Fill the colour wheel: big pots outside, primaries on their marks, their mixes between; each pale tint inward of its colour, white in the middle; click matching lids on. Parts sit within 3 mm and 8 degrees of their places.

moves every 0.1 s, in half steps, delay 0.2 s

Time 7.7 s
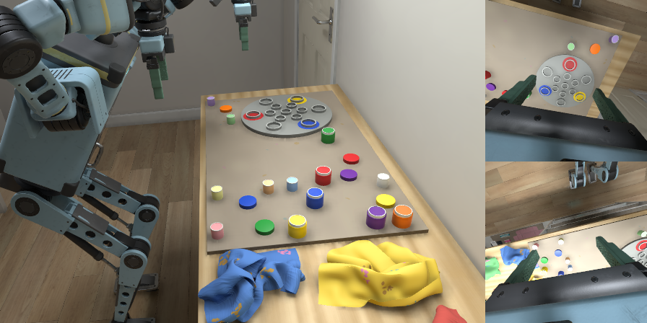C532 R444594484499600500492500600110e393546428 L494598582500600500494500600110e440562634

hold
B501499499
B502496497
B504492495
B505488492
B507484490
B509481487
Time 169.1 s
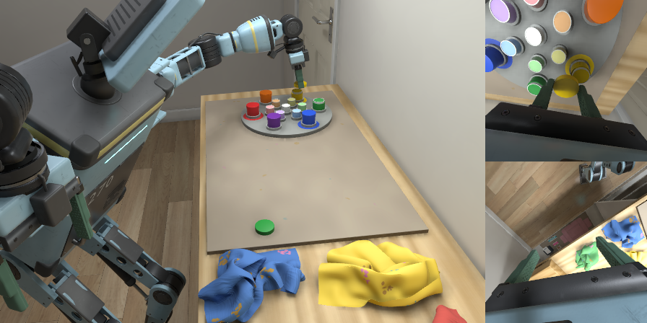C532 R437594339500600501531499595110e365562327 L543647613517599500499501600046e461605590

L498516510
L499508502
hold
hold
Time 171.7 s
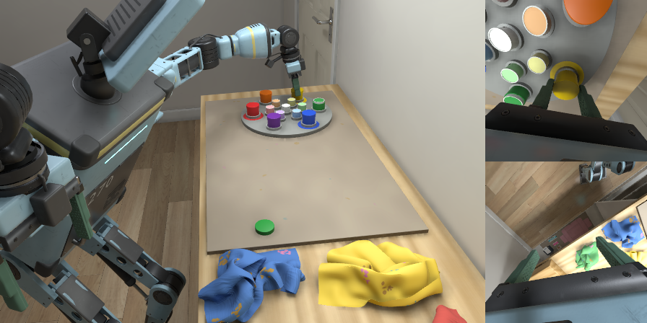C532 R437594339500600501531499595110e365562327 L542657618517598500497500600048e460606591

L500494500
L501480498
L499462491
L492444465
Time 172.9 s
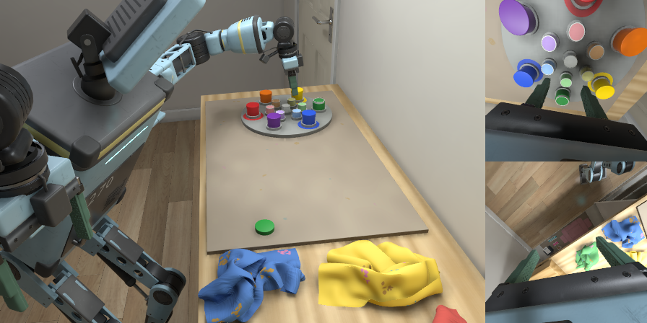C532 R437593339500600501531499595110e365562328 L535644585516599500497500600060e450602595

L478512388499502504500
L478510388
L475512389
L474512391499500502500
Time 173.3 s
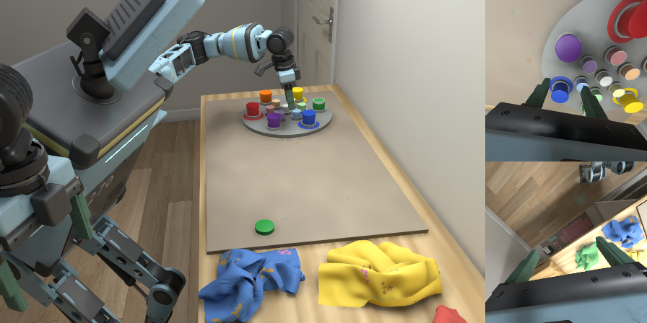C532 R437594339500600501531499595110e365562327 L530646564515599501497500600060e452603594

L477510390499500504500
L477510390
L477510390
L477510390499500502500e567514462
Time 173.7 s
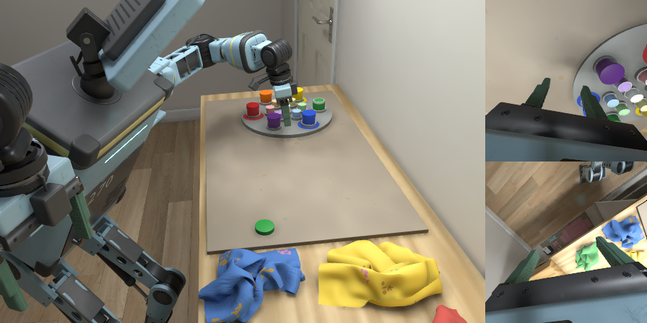C532 R437594339500600501531499595110e365562327 L525649540513599500498500600060e461605591

L477510390e573510451
L476510392499500502500
L476510392
L477510390499500502500
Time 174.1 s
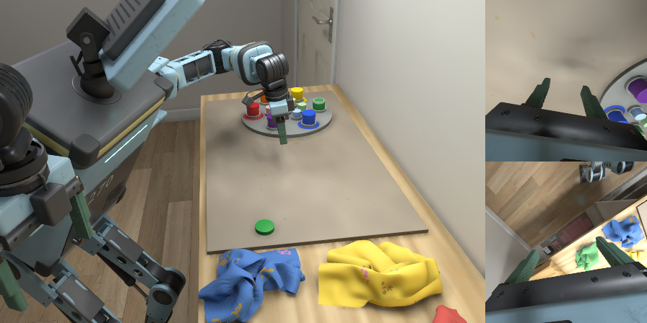C532 R437594339500600501531499595110e365562328 L519651513512599500498500600060e479609579

L475512389
L474512391499500502500
L476510392e560512403
L476510392499500502500e553508398
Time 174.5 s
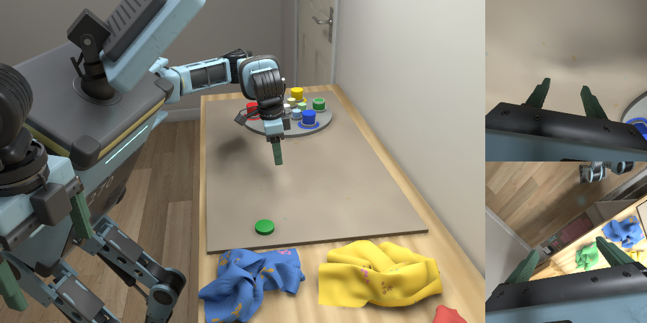C532 R437594339500600501531499595110e365562328 L514653492511599500497500600060e492612566

L476510392e546508395
L476512392499500502500e538510393
L477510390e531508390
L477512394e521508392
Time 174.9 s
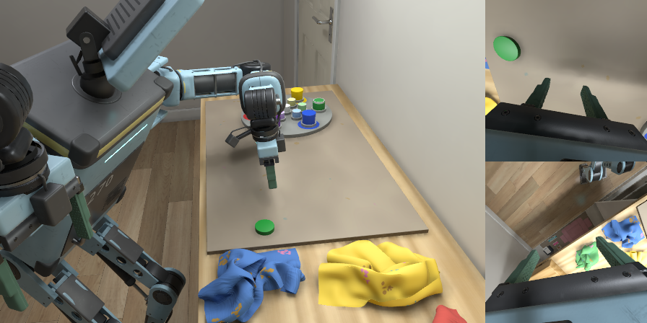C532 R437594339500600501531500595110e365562327 L509656469510600500497500600060e504615544

L479514401e512510404
L483518424499502502500e504510424
L488520448e500510451
L495516474
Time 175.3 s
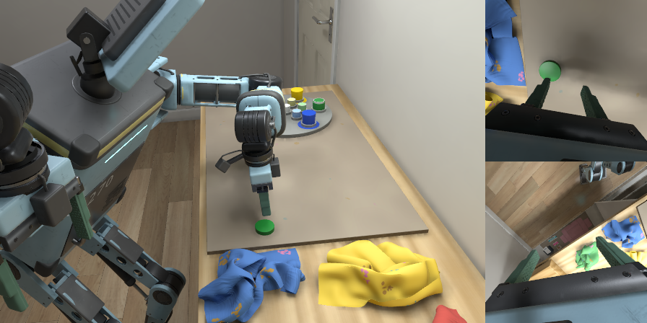C532 R437594339500600501531499595110e365562327 L504658446509600500497500600060e509616521

L497510490
L501504498
L500502500
hold
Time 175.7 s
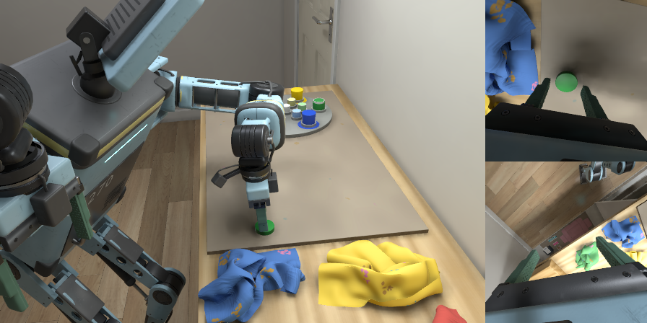C532 R437594339500600501531499595110e365562327 L502662438508600500498500600060e508618514

hold
L503512503500498500500
L507522505
L507526503
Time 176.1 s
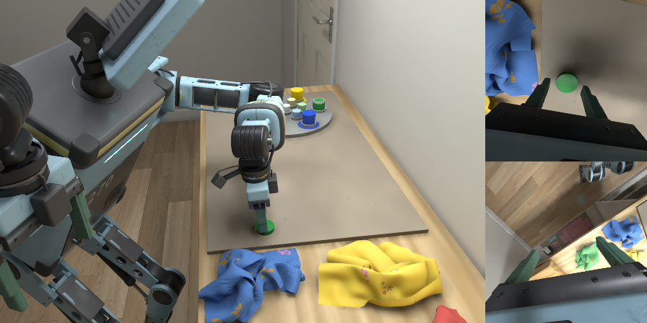C532 R437594339500600501531499595110e365562327 L503663438508600500497501600060e508619514

L504522501501500498500
L500516500
L500508500
hold
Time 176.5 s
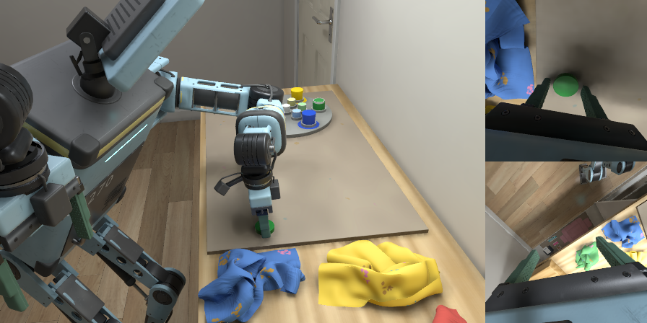C532 R437594339500600501531499595110e365562327 L504667439509600500497500600060e508621515

L500500500
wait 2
L500500500500500500460
L500500500500500500460
L500500500500500500460
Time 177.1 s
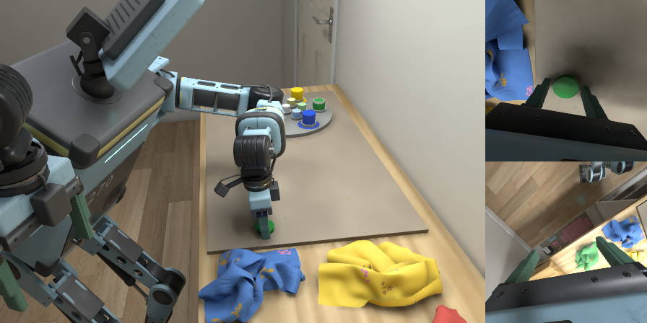C532 R437594339500600501531499595110e365562327 L504668439509600500497500600059e508621515

L500500500500500500490
L501492503500500500490
L503474508500500500490
L511460528
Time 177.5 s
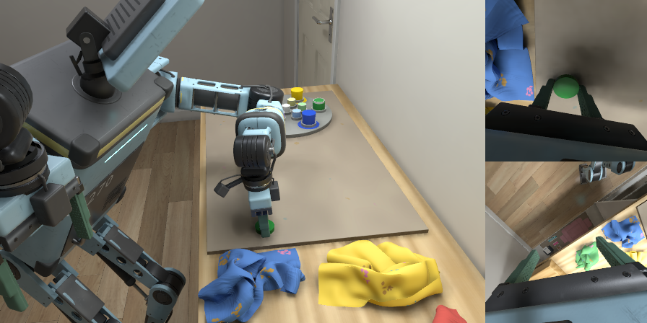C532 R437594339500600501531499595110e365562327 L504667439509600500497500600046e508621515

L520456557
L530460583
L533474595e489480593
L535486598e482482600
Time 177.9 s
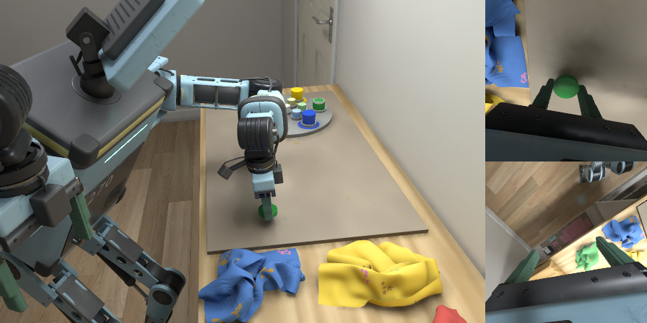C532 R437594339500600501531499595110e365562327 L508658450509600500497500600046e508617526

L536490600
L536490600
L536492600
L536492600501500503500
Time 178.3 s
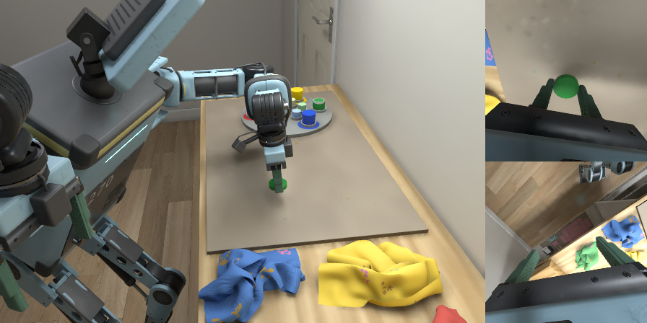C532 R437594339500600501531499595110e365562327 L515656472509600500497500600046e502614547

L536492600
L538492601500500500500
L538490601e449482568
L536490600
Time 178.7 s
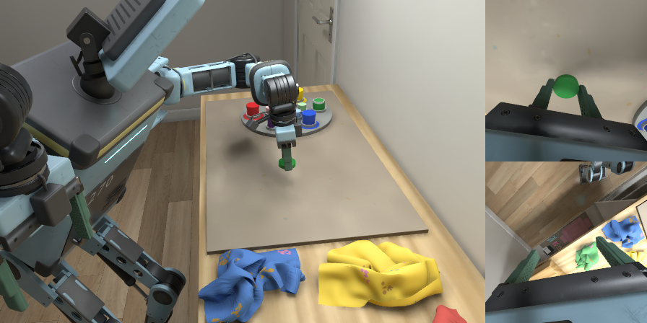C532 R437594339500600501531499595110e365562327 L522654491508600500497500600046e495613561

L536490600
L536492600
L536492600
L536490600
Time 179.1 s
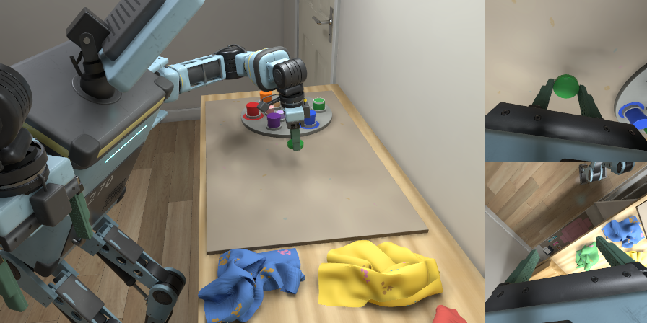C532 R437594339500600501531499595110e365562327 L530652513509600500497500600046e484610575

L536492600
L536492600
L536492600
L536490600
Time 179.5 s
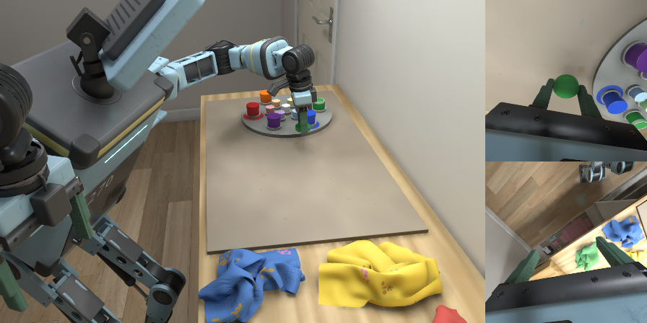C532 R437594339500600501531499595110e365562327 L538650535508600500497500600046e475608582

L536490600
L536490600
L536492600e502492501
L536492600e509492495
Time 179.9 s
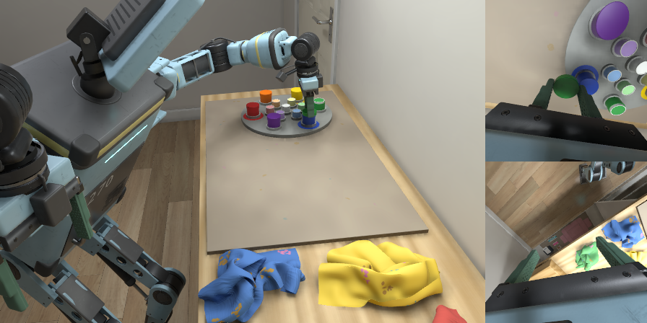C532 R437594339500600501531499595110e365562327 L547648560508600500497500600046e471607585

L538490601e517492490
L536496598e526496482
L534504593
L528514576
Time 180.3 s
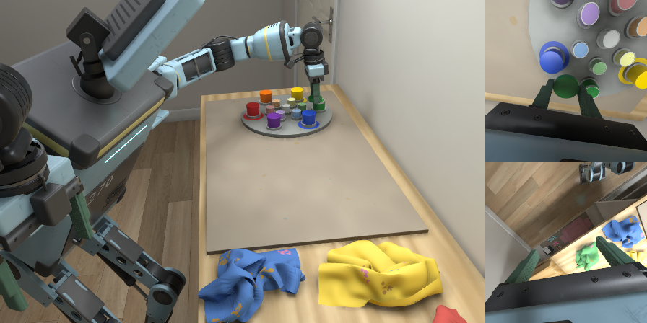C532 R437594339500600501531499595110e365562327 L555646581508600499497501600046e474606583

L519522550
L512522524
L505516509
L502508501
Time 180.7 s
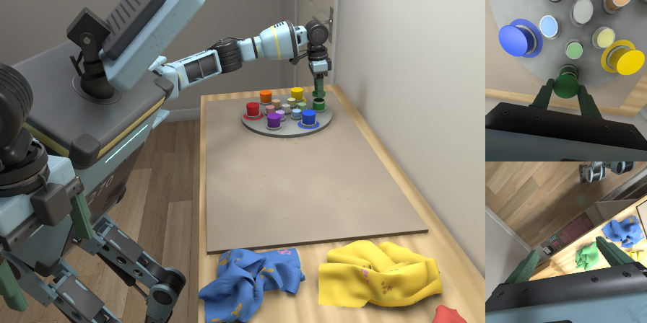C532 R437594339500600501531499595110e365562327 L559650593508600500497501600046e479606579

hold
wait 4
L501500498
hold
hold
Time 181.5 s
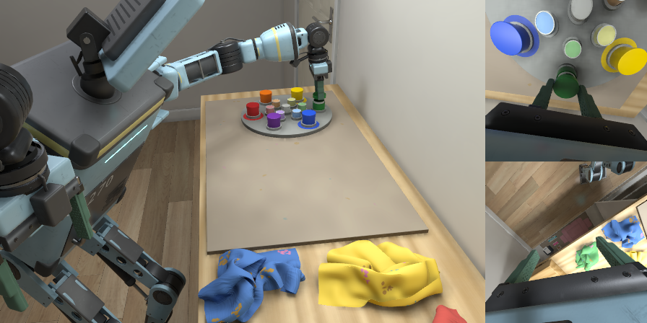C532 R437594339500600501531499595110e365562327 L559651594509600500497500600046e479607579

hold
L500508500
L498516499
L497520501
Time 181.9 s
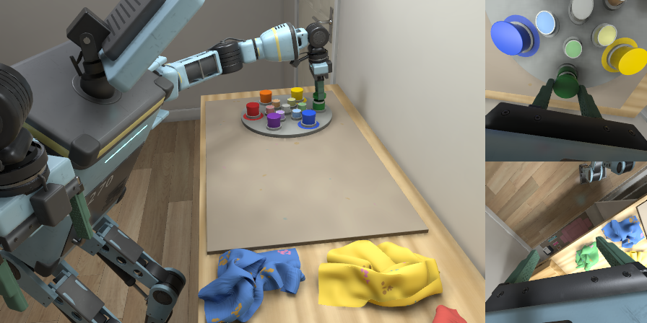C532 R437594339500600501531499595110e365562327 L559651593509600500497500600046e479607579

L499520502
L500522500
L501524498
L500528500
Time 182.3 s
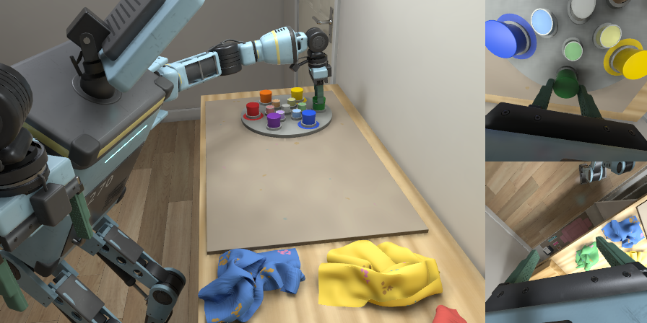C532 R437594339500600501531499595110e365562327 L559656594509600500497500600046e479608579

L500536500
L500536500
hold
L500514500
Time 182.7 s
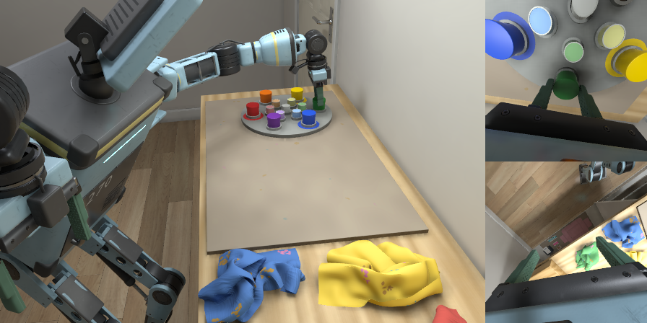C532 R437594339500600501531499595110e365562327 L559657594510599500497500600047e478609580

L500500500
L501498498
L501496498
hold
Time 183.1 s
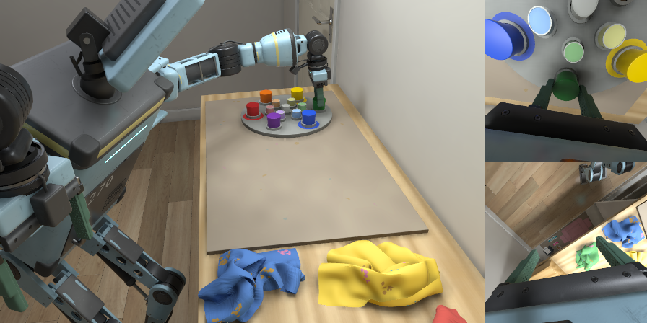C532 R437594340500600501531499595110e365562327 L559658594509600500497500600046e479609580

L500498500
L500500500500500500516
L500498500
L500496500
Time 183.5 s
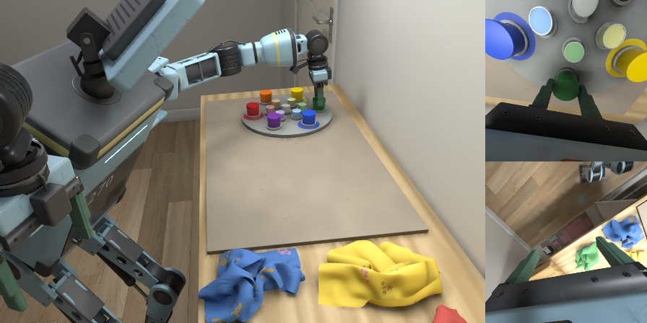C532 R437594339500600501531499595110e365562327 L559657593509600500497500600046e479609579

L500496500
L500496500
L500482500
L497464501
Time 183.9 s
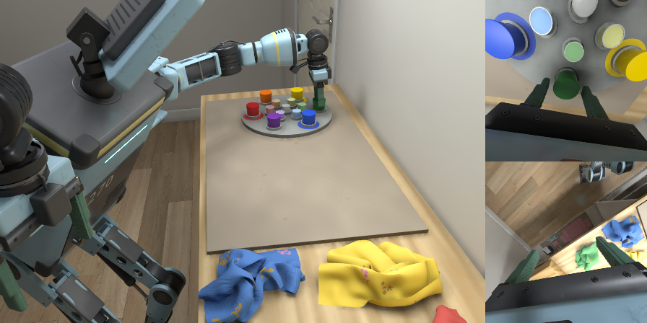C532 R437594339500600501531499595110e365562327 L559657594509600500497500600062e479609579

L486442509
L466430521
L440446537
L422474551
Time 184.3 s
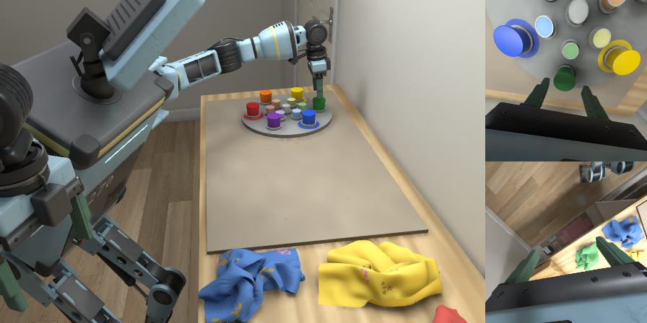C532 R437594339500600501531499595110e365562327 L557647595509600500497500600062e478607580

L413490558
L411494557
L411494555
L411494555e419490530
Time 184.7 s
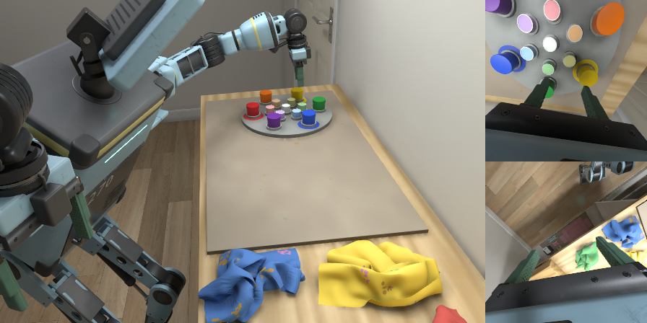C532 R437594340500600501531499595110e365562327 L540641606509600501497499600062e464604589

L411494557e424496524
L411494555
L417494553
L423494549
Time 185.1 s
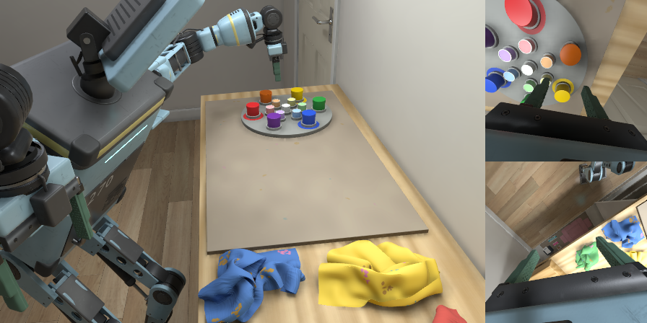C532 R437594339500600501531499595110e365562327 L521640618509600501497500600062e446602596

L440496538
L459498527
L480498513
L491498505
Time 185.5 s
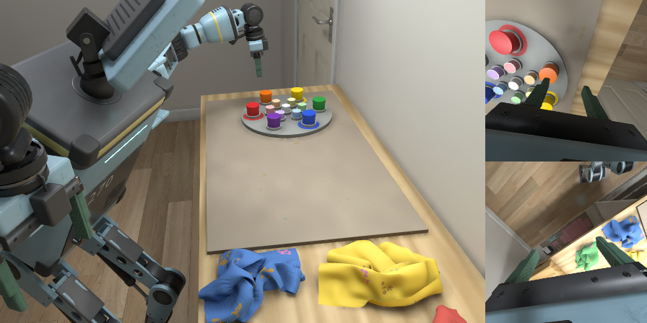C532 R437594339500600501531499595110e365562327 L505639628509600501497500600062e431601598

L497500503
hold
L500500500
hold
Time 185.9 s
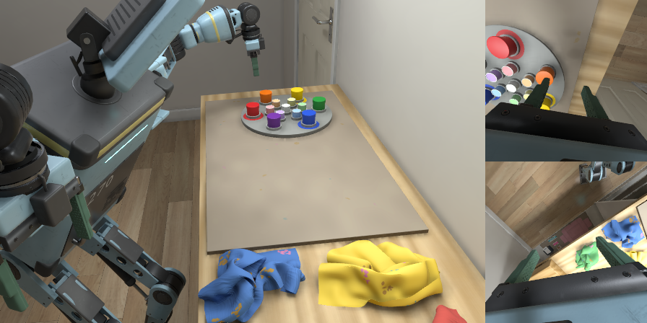C532 R437594339500600501531499595110e365562327 L503638629509600501498500600062e430600598

hold
hold
hold
hold
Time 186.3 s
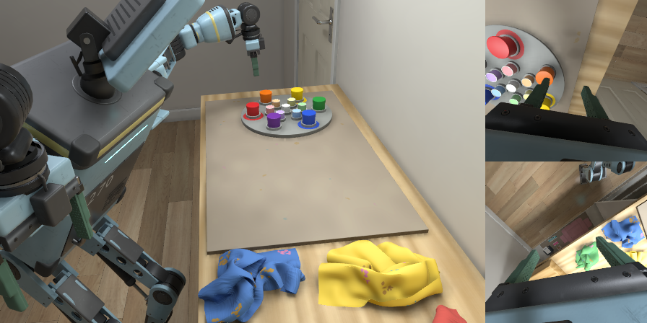C532 R437594339500600501531499595110e365562327 L503638629509600501497500600062e430600598

hold
hold
hold
hold
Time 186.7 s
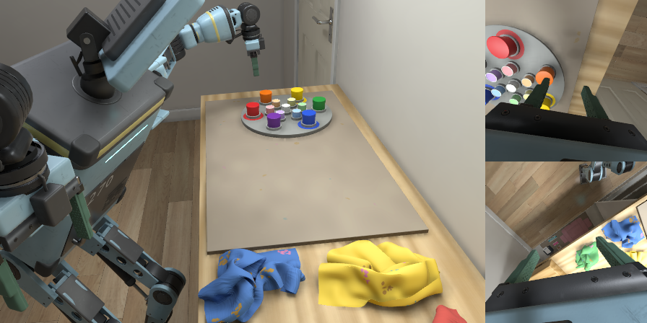C532 R437594339500600501531499595110e365562327 L503638629509600501497500600062e430600598

done
